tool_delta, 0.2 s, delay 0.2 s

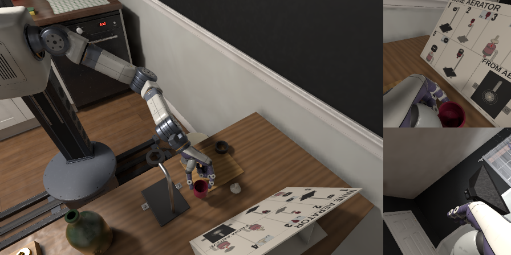R -499 169 363, 100 -5 -6, -7 -43 -90, 96, tips 15 -12 123, 21 106 124, 4 106 125, -13 107 122, -28 104 102. L 44 688 356, 4 71 -71, -100 0 -6, 29, tips 15 -15 124, 15 -74 126, 6 -44 69, -10 -40 61, -21 -40 55. Camera 780, 1 74 67, 100 -2 0

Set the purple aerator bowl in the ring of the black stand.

R500500500500500500500 L548499441501500499486t500490499i501511498m500500495r500499496l500500497
